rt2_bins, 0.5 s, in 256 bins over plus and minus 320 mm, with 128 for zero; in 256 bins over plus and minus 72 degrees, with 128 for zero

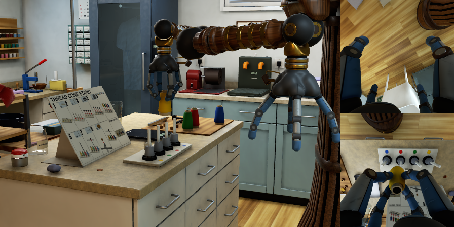R 637 80 1101, -1 -1 -100, 84 54 -2, 38, tips 0 -29 178, 28 0 178, 0 29 178, -29 0 179. L 150 748 1098, 0 0 -100, 0 -100 0, 195, tips 0 110 179, 110 0 179, 0 -110 179, -110 0 179. Base. Camera 248 2052 1376, 18 -97 -17, -98 -18 0

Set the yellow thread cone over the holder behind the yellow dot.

0 135 183 130 128 128 128 224 128 128 128 128 128 128 128 128 128 128 128 128 128 128 128 128 128 128 0 128 128 128 128 128 128 128 128 128 128 128 128 128 128 128
